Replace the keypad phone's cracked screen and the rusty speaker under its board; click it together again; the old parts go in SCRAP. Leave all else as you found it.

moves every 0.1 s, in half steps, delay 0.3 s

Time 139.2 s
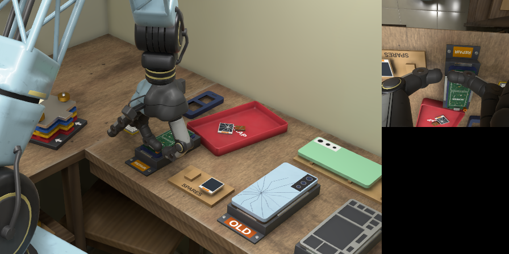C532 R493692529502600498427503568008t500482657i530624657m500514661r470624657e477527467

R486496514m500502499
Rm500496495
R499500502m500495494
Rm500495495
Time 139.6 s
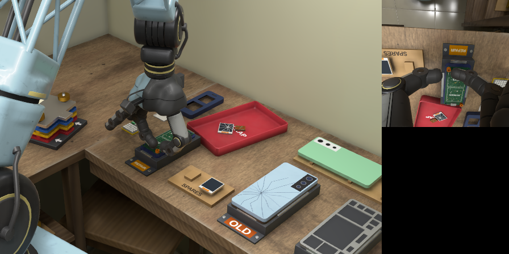C532 R490690532499600501427498569015t500482657i530624657m500521667r470624657e478527465

R500500500
hold
R501498513t500496500m500503499
R503494540499500502500t500493500m500507499
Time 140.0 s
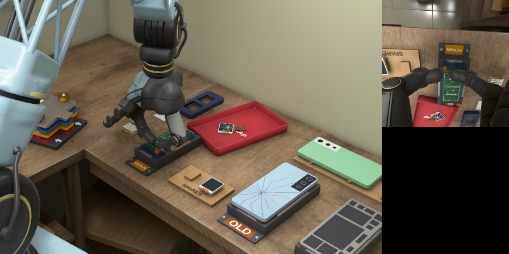C532 R490690532499600501427498569011t500482657i530624657m500517662r470624657e478527465

R505492569496500505500t500490501m500511500
R506496593493500508500t500490500m500510500
R507500606492500510500
R508502609491500511500
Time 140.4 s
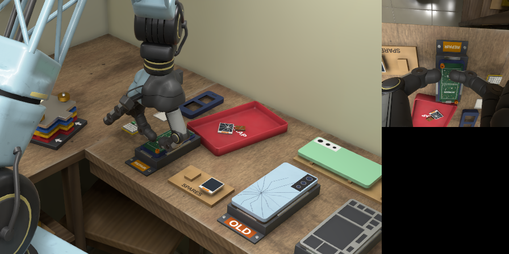C532 R490689536498600501427498569015t500480657i530624657m500518660r470624657e479528466

R509500607491500511500
R509502607491502511500t500499501m500501500e513582568
R507510604492502510500e509588568
R506524597493500506500
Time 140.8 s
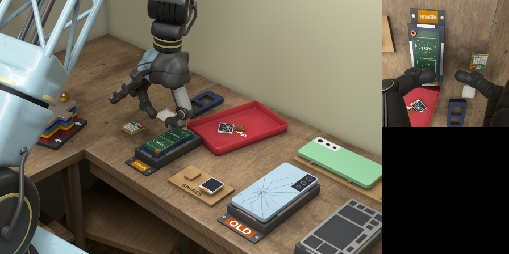C532 R491689560491599493427498569034t500470657i530624657m500528660r470624657e485544482

R506538571496500505500
R504548534
R501540509
R501520498
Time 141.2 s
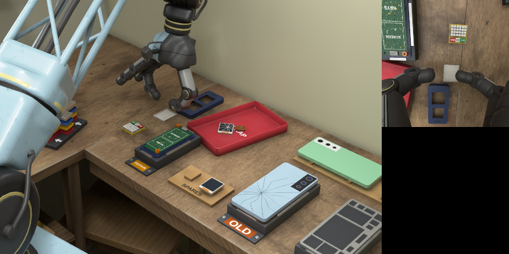C532 R492691579485598487428498569035t500470658i530624657m500528660r470624657e486559493

hold
R501500498
hold
hold
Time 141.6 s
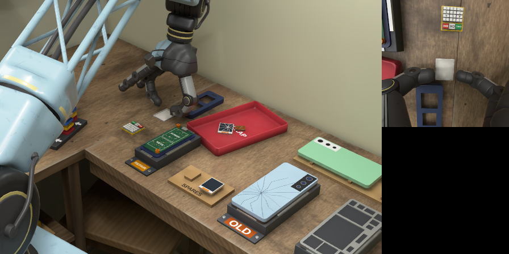C532 R492698584484598486428498569035t500470658i530624657m500528660r470624657e487568498

R500508500
R501514498
R501516498
R500510500
R500506500
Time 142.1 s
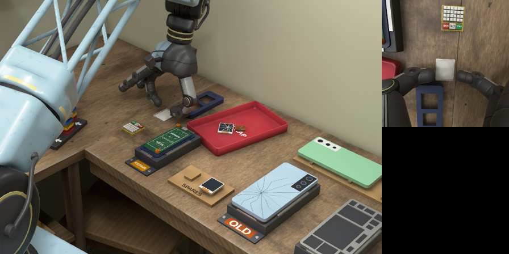C532 R492700584484598487428498569035t500470658i530624657m500528660r470624657e487568498

R500504500
hold
hold
Rt500504500m500497500
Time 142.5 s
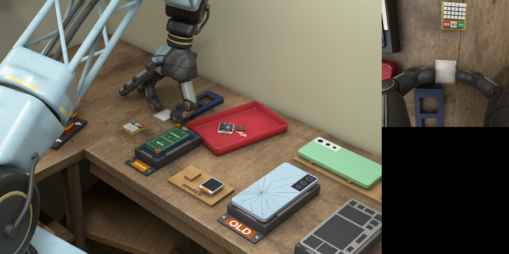C532 R492702584484598486428498569035t500470658i530624657m500528660r470624657e487569498

Rt500505500m500495500
hold
Rt500503500m500495500
Rt500500499i500499501m500497498r500499501
Rt500501499i500495504m500494497r500493506
Ri500492506
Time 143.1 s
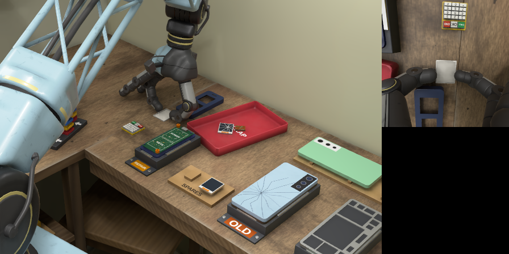C532 R492702584484598487428498569030t500473658i530624657m500526661r470624657e487569498

Rt500503499i500493506r500492506
Ri500492506r500492506
Ri500492506r500492506
R501500498
R501496498i500493505r500492506
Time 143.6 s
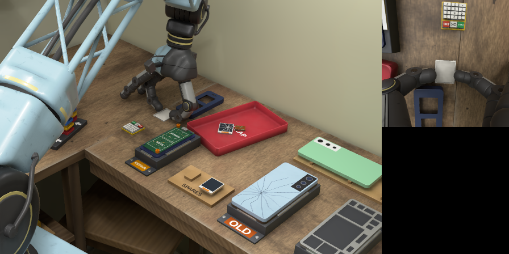C532 R492702584484598487428497569030t500472658i530618663m500525660r470620661e488569498

R501490498i500494504
R500486500r500492505
R500482500i500498501r500492505
R500480500i500499500r500492505
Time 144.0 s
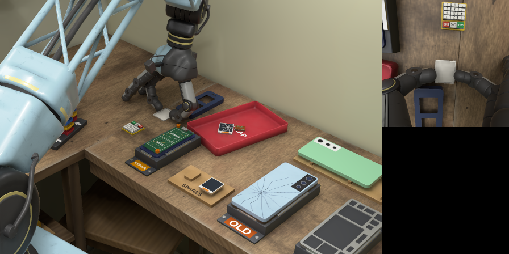C532 R492701584483598487428497569030t500472658i530610669m500525660r470617663e488568498

R500482500i500499500r500492505
Rt500503499i500498501r500493504
Rt500502499i500499500m500497499r500499500
Ri500502499r500504498
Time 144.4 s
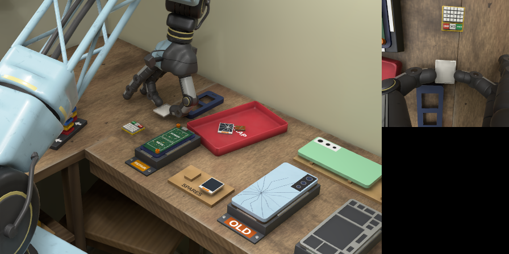C532 R492698584484598487428497569030t500472658i530605671m500525660r470607670e487566497

Ri500504497r500507496
R501486498i500505497r500506497
R500462494
R505450472
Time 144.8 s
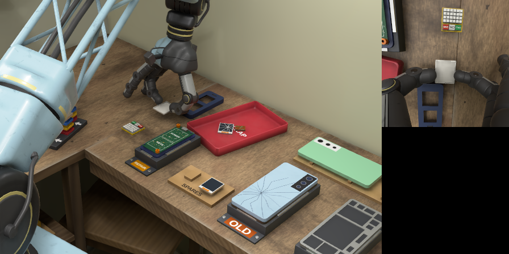C532 R492697584484598487428498569030t500472658i530604672m500525660r470603672e487566497

R512460438i500502499r500501499
R516478414
R518490402497500501500
R516498401497498501500
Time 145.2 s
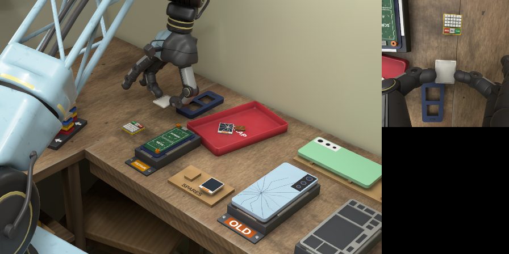C532 R493690581484598487428498569030t500472658i530609669m500525660r470609669e487561494

R517502404497498501500
R514510422
R509520450497500501500
R504524474
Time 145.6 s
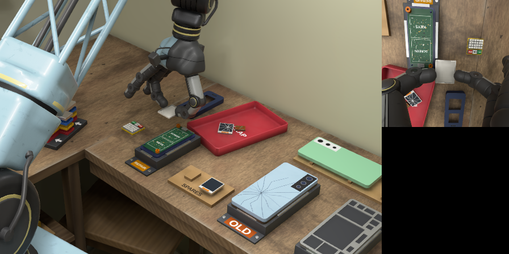C532 R497688559484598486428497569030t500472658i530610668m500525660r470610668e491545479

R502514490
hold
hold
hold
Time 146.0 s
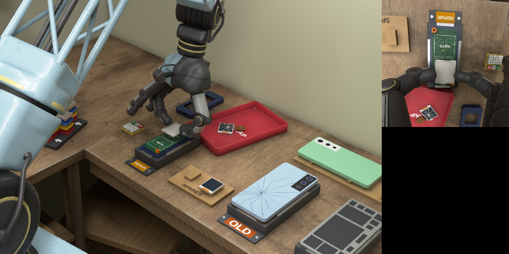C532 R499691549483597485427498569030t500472658i530610668m500525660r470610668e492544477

R500504500
R500508500
R500510500
R501506498
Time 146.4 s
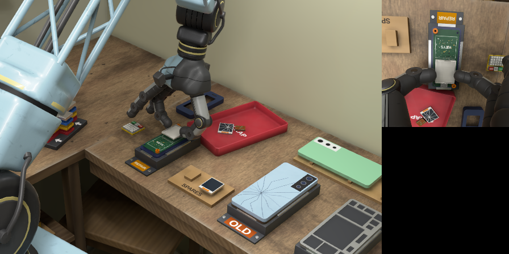C532 R499692549483597485427498569030t500472658i530610668m500525660r470610668e492544477

hold
R500502500
hold
hold
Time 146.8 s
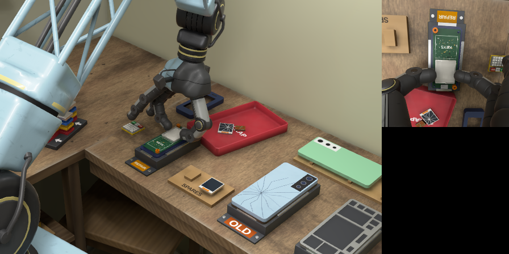C532 R499693549483597485427498569030t500472658i530610668m500525660r470610668e493545478

Rm500498499
Rt500501500m500499500
Rt500499500m500501500
hold
Rt500498500m500502500
Rt500498500
Rt500496500m500504500
Rt500495500
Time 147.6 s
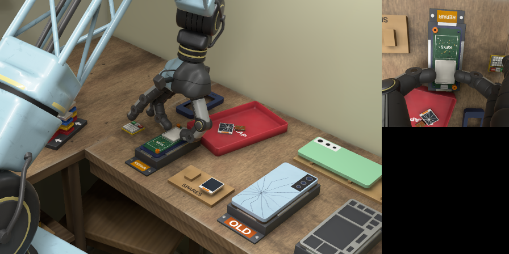C532 R499693549483597485427498569032t500471657i530610668m500527660r470610668e493545478

Rt500494500m500503500
hold
hold
R500496500i500502499r500502499
R500494500501500498500t500501501i500508494r500508494
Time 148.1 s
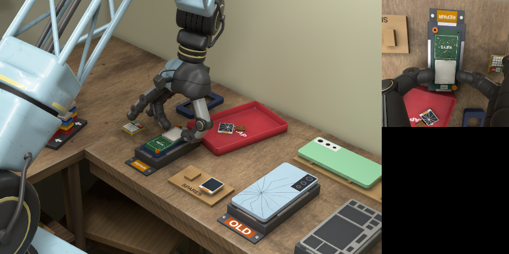C532 R499693549483597485427498569040t500467657i530610668m500530660r470610668e493545478

R499492497508500490500t500502501i500510492r500511492
R497492497516500483500i500510492r500511492
R497490497520500478500i500508494r500508494
R497492497520500478500t500501500i500505496
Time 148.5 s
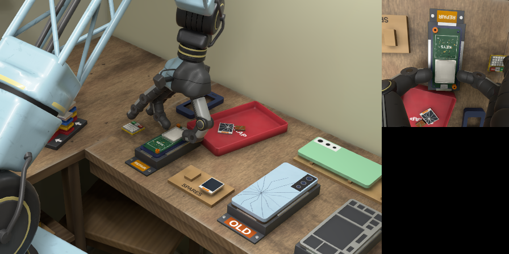C532 R499693549484598486427498569042t500465658i530614665m500530660r470614665e491543477

R499496497512500486500r500502498
Ri500501499
hold
Rr500502498
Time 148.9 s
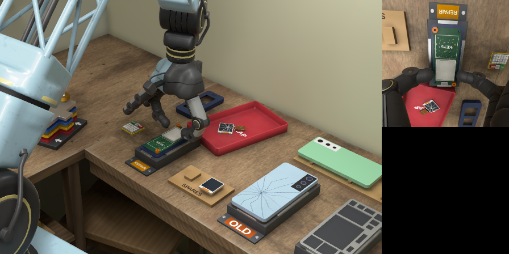C532 R499691549497600498427499569041t500467658i530624658m500530660r470624658e484536474

R501498498r500503497
R515500484497500497500
R528502473495500496500
R528502474497500497500r500504496
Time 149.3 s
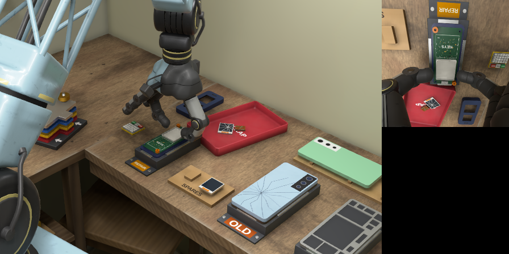C532 R499691549500600500427500569040t500467658i530624657m500531660r470622659e482535474

R519502484499500497500
R507508492
R501514496
R501520498
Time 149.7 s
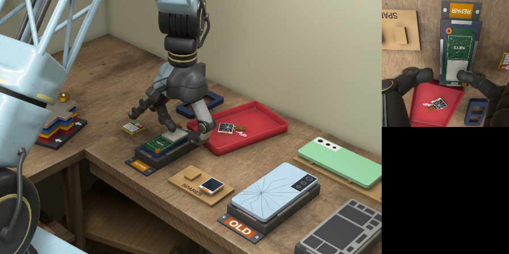C532 R504691545502600498427503569040t500467658i530625657m500531660r470622659e483534473

R501520498
R501526498
R501528496m500502504
R503526497m500504506
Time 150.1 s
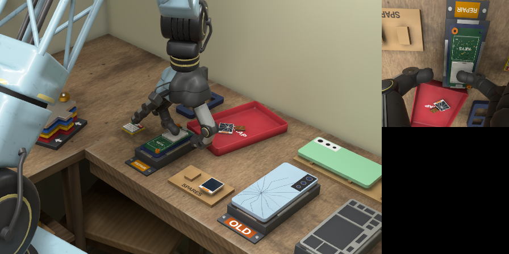C532 R504693544502600498427503569039t500467658i530625657m500530658r470622659e483535473

R504520495m500504508
R504508495m500505509
R504494495m500506510
R503486497m500506509
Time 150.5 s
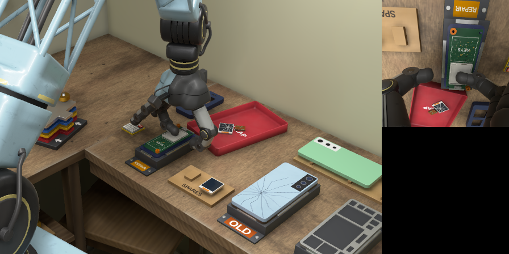C532 R504695544502600500427501568038t500467658i530625657m500528654r470622659e484536473

R497484503
R478486521500500500500
R462492534503500503500m500500499
R470496527503500503500m500497496
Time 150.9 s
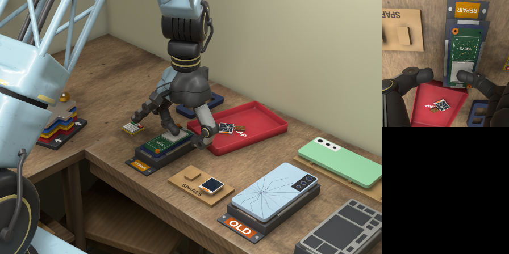C532 R505692543502600499427502569041t500467658i530625657m500531662r470622659e484535472

R489498511m500497495
hold
hold
R511488479t500503500m500497500r500503498
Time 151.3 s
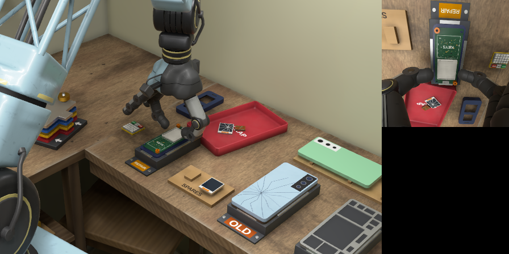C532 R499690549500600500427500569042t500467658i530625657m500532663r470622659e482535473

R521478453t500503499m500496499
R535482424502498501500t500510496i500495504m500485494r500499500
R545494406t500502500i500500499m500498500r500501499
R548500398499498502500t500504499i500499501m500493498r500499501
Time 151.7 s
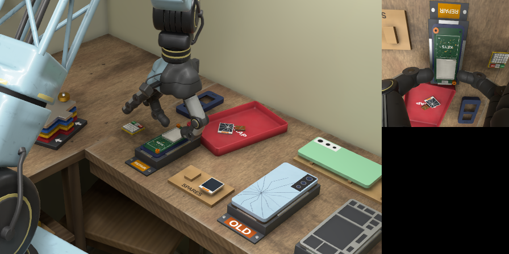C532 R500690547500600500427500569040t500467658i530625657m500531660r470623659e482534472

R548500398499498502500t500498502i500503498m500505503r500502498
R547504400499496502500r500501499
R544510408
R531524433
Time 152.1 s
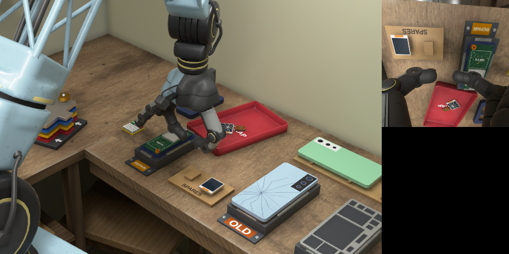C532 R510687526500600501426499567026t500473657i530624658m500522658r470623658e488526457

R516536466
R505530487
hold
hold
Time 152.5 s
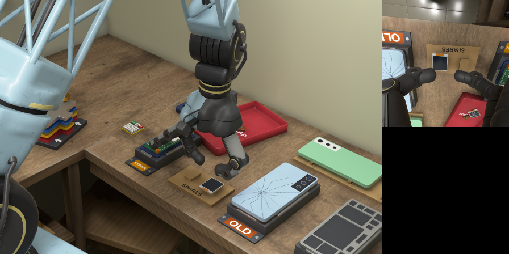C532 R518691509499600501425498566031t500471658i530625657m500526660r470625657e494525451

R500500500
hold
hold
R500504500
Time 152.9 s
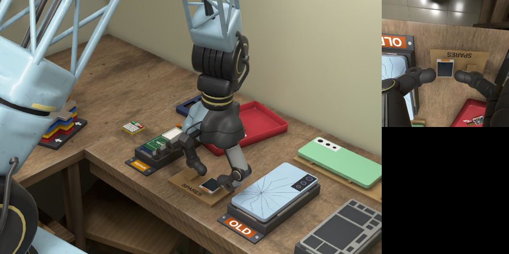C532 R519694508499600501425499566032t500471658i530625657m500526660r470625657e494526452

R500510500
R500516500
R500516500
R500512500
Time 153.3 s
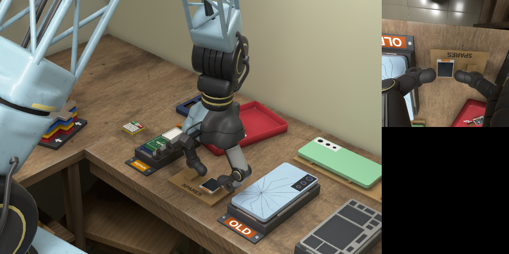C532 R519694508499600500425499566032t500471658i530625657m500526660r470625657e495527453

R500508500
hold
hold
hold
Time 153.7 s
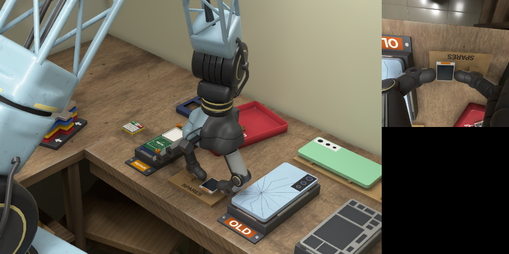C532 R519697508499600500425499566032t500471658i530625657m500526660r470625657e496528454

Rt500505500m500497500
Rt500506500m500495500
Rt500506500
Rm500495500
Rt500500499i500499501m500497498r500498502
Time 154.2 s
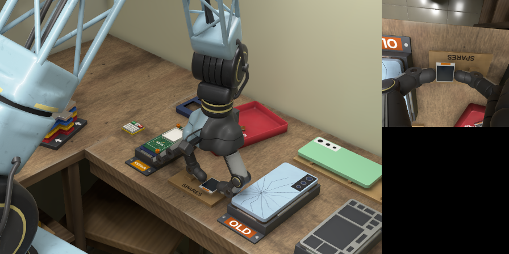C532 R519698508499600501425499566031t500472658i530625657m500526660r470625657e496528454

Ri500496503r500494505
Ri500495505m500497498r500493506
Ri500495504r500492506
Rt500502499i500493505m500497499r500492506
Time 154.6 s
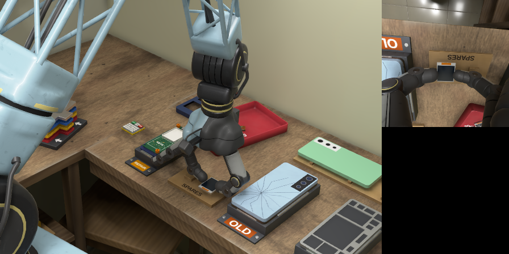C532 R519697508499600501425499566026t500475659i530624657m500524661r470624657e496528454

hold
R501498498i500494505
R500494500i500495503r500495504
R500488500
